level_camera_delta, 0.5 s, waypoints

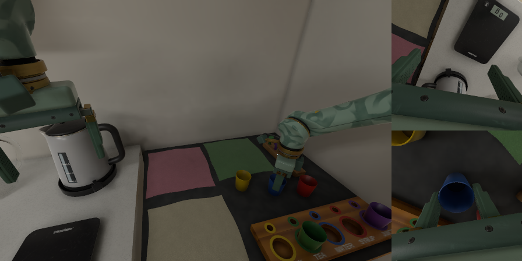R 278 429 401, 0 100 1, 52 -1 85, 51. L -226 180 212, 0 100 0, -88 0 -47, 110. Base. Head -28 30. Camera 1363, 0 50 87, 100 0 0

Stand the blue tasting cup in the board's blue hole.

R501470497500500500496 L500500500 B500500500
